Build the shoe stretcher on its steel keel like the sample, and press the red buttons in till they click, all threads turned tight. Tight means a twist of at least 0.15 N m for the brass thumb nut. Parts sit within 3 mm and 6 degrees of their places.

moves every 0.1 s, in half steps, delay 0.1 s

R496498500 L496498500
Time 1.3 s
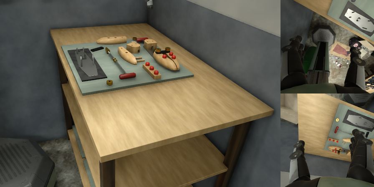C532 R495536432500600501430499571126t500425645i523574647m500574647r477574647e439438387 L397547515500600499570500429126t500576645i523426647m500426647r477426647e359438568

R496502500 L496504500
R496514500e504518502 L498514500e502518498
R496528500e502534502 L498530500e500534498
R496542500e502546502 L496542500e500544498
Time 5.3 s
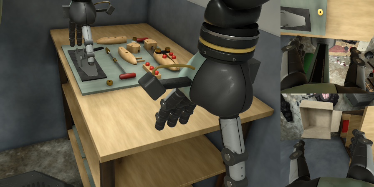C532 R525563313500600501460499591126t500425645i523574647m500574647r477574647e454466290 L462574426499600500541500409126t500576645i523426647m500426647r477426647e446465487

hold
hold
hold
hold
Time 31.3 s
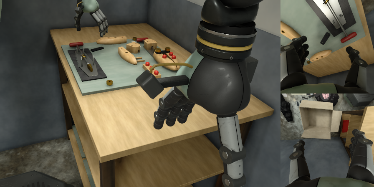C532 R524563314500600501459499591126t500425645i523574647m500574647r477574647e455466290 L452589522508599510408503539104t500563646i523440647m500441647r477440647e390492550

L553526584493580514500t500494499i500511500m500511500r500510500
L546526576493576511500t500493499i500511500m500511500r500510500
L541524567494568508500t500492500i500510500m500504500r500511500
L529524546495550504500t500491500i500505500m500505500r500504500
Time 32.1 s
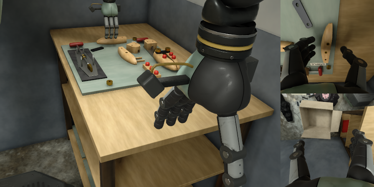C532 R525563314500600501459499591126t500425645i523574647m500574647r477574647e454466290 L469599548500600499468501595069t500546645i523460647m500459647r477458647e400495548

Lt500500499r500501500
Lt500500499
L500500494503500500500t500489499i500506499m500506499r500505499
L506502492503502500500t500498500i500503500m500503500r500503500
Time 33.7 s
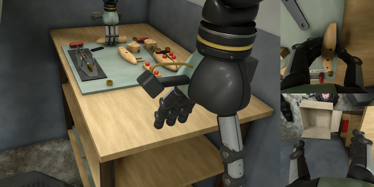C532 R525563314500600501459499591126t500425645i523574647m500574647r477574647e455466290 L470609548500600500469500595034t500529645i523478646m500477647r477477647e404500547

Lt500501500i500504500m500501500r500501500
Lt500501500i500504500
Lt500496499i500501500m500502499r500503499
Lt500481494i500507498m500510497r500511497
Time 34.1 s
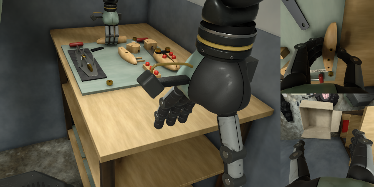C532 R525563314500600501459499591126t500425645i523574647m500574647r477574647e455466290 L470609548500600500469500595032t500529645i523482647m500479647r477479647e404500547

Lt500469487i500513495m500516494r500517494
Lt500464482i500518492m500520492r500521492
hold
Lm500520492
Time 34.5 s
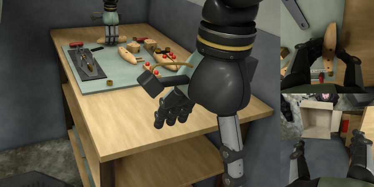C532 R525563314500600501459499591126t500425645i523574647m500574647r477574647e455466290 L470609548500600500469500595027t500525644i523483646m500480646r477480647e404500547

hold
Li500518492
hold
L497498497
L497494497
L497484497500502500500
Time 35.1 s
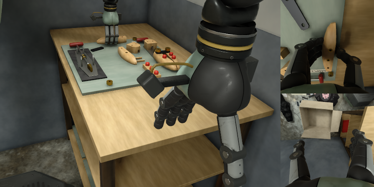C532 R525563314500600501459499591126t500425645i523574647m500574647r477574647e455466290 L470609548500600500469500595027t500525644i523483646m500480646r477480647e404500547

L498468494
L499460483500520500500
L499460464501550502500
L498470449501574502500e519474489
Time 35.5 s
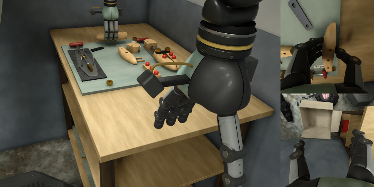C532 R524563314500600501459500591126t500425645i523574647m500574647r477574647e455466290 L470602546500600500480500598027t500525644i523483646m500480646r477480647e402497548

L499482438498590501500e522486489
L500490435498594501500e522504492
L498494433500596503500
L498492436500598503500
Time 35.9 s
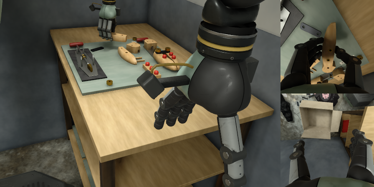C532 R525563314500600501459499591126t500425645i523574647m500574647r477574647e455466290 L470598533500600501545499589027t500525644i523483646m500480646r477480647e404493546

L500492435498598501500
L498492433498598501500
L498492433498596501500
L500492435498596501500e530504485
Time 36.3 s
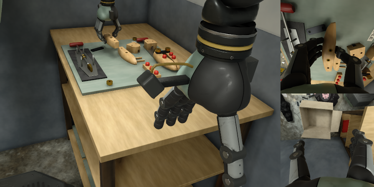C532 R525563314500600501459499591126t500425645i523574647m500574647r477574647e455466290 L470597519500600501594500535027t500525644i523483646m500480646r477480647e409490544

L500492435498596501500e531504484
L500494435498598501500e534494479
L499494438498594501500t500467484i500519492m500521492r500522491
L498492433500598503500
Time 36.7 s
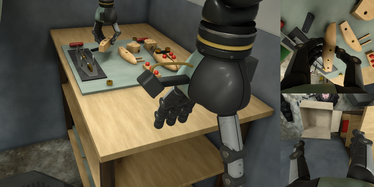C532 R525563314500600501459500591126t500425645i523574647m500574647r477574647e455466290 L470595506500600500594500465027t500525644i523483646m500480646r477480647e415488540

L500492432498598501500
L500492435498598501500e534488472
L498492436498598501500e536482465
L500492435498598501500
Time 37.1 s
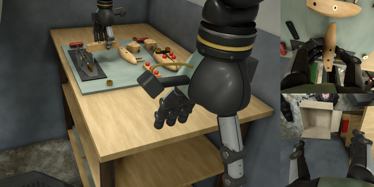C532 R525563314500600501459500591126t500425645i523574647m500574647r477574647e455466290 L470593493500600500545500411027t500525644i523483646m500480646r477480647e422483534

L500492435500596500500
L500492435500598500500
L498494436498596501500
L498496436498594501500
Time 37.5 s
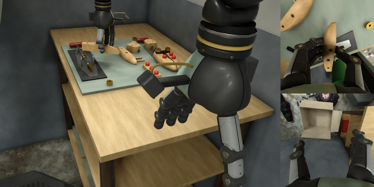C532 R525563314500600501459500591126t500425645i523574647m500574647r477574647e454466290 L470592479500600501474501403027t500525644i523483646m500480646r477480647e430478525

L500498442500584500500e529488460
L500504453501568502500e524494466
L498512467498546501500e517508480
L497514481498524501500e509514498
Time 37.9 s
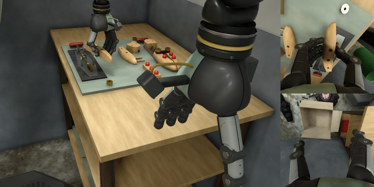C532 R524563314500600501459499591126t500425645i523574647m500574647r477574647e455466290 L470592468500600501426500433027t500525644i523483646m500480646r477480647e437475515

L499506493e502512506
hold
hold
hold
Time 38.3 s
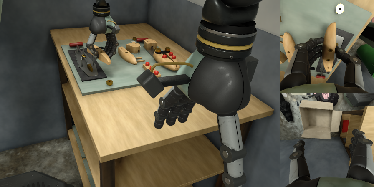C532 R524563314500600501459500591126t500425645i523574647m500574647r477574647e455466290 L470593467500600500421500438027t500525644i523483646m500480646r477480647e438476514

L499506498499502496500
L498510501496506493500
L498510501498504494500
L499508498
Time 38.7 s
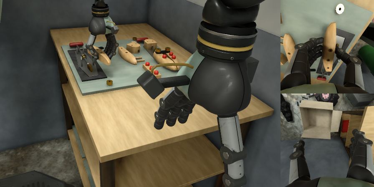C532 R525563314500600501459499591126t500425645i523574647m500574647r477574647e455466290 L471595468503600499420502440027t500525644i523483646m500480646r477480647e437476515

L497510497
L498510494
L499506496
hold
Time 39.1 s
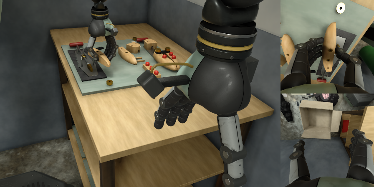C532 R525563314500600501459499591126t500425645i523574647m500574647r477574647e455466290 L470597468503600499420502440027t500525644i523483646m500480646r477480647e438478516

hold
L497510497
L499518496498500501500
L499520496
L497516497
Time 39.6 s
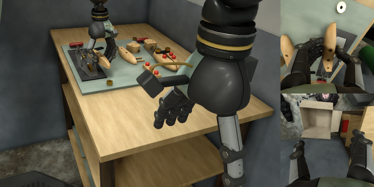C532 R524563314500600501459499591126t500425645i523574647m500574647r477574647e455466290 L470599468503600498420501440027t500525644i523483646m500480646r477480647e438480516

hold
hold
hold
L502500499
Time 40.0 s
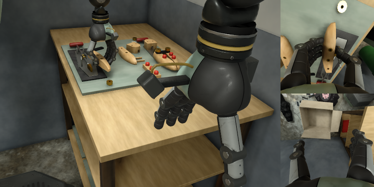C532 R525563314500600501459499591126t500425645i523574647m500574647r477574647e455466290 L471600468503600498420501440027t500525644i523483646m500480646r477480647e439481516

L506500500
hold
L498500494
L496500493
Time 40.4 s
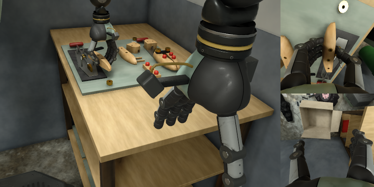C532 R524563314500600501459499591126t500425645i523574647m500574647r477574647e455466290 L471600468503600498420501440027t500525644i523483646m500480646r477480647e439481516

L495500491
L496502495
L499504498
hold
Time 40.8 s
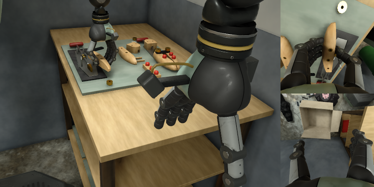C532 R525563314500600501459499591126t500425645i523574647m500574647r477574647e455466290 L471601468503600498420501440027t500525644i523483646m500480646r477480647e439481516

L500500497
hold
Lt500467486
L499502496
L499510498
L499520498499502498500
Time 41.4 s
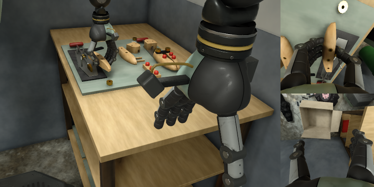C532 R525563314500600501459499591126t500425645i523574647m500574647r477574647e455466290 L471601468503600498420501440027t500525644i523483646m500481646r477480647e439481516

L499526498
L499524498
L500522497502500499500
L499518496
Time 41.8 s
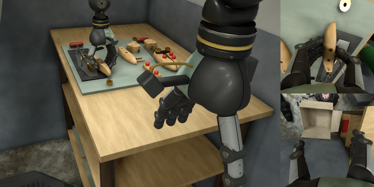C532 R525563314500600501459499591126t500425645i523574647m500574647r477574647e455466290 L471606468503600497419501441027t500526644i523484646m500481646r477481646e440485517

hold
hold
Lt500474489i500514494m500516494r500516494
Lt500491497i500505498m500505498r500506498
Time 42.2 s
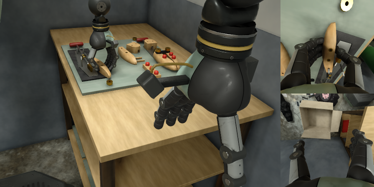C532 R524563314500600501459499591126t500425645i523574647m500574647r477574647e455466290 L471608468504600497419502441027t500526644i523484646m500481646r477481646e441486516

Lt500501500i500499500m500499500r500499500
L499498498
L499482498i500499500r500499500
L501466502501496502500t500500499m500499500
L512460521501478502500t500502500i500497500m500497500r500497500
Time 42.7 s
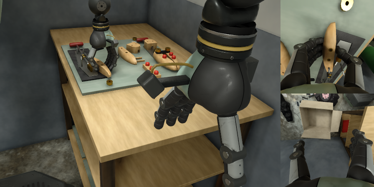C532 R525563314500600501459499591126t500425645i523574647m500574647r477574647e455466290 L471606468504600497419502441031t500528645i523482646m500479647r477479647e440485517

L525464545500456503500t500506500i500491500m500491500r500491500
L537476571498434501500t500510501i500486501m500488500r500488500
L544490586500422503500t500512500i500485500m500487500r500487500
L548496593500416503500t500513500i500486500m500488500r500488500e476522534
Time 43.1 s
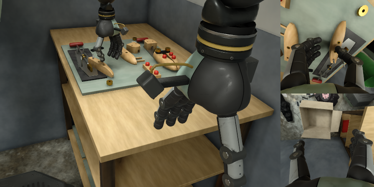C532 R524563314500600501459499591126t500425645i523574647m500574647r477574647e455466290 L476598478503600498441500419043t500532645i523474646m500472647r477472647e434482522

L548496593501412502500t500513500i500487500m500488500r500488500e484522524
L549496592501412502500t500513500i500488500m500488500r500488500e488542526
L549496592501414502500t500512500i500488500m500488500r500488500e496550520
L548496596501414502500i500491500e503546510
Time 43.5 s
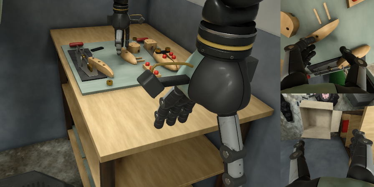C532 R525563314500600501459499591126t500425645i523574647m500574647r477574647e454466290 L487597499502600499502499400072t500547645i523457647m500457647r477457647e430486528

L547494589501416502500t500504500e513534497
L540498578503426500500t500501500e522534489
L532502562504440502500t500499500
L521510540503460500500
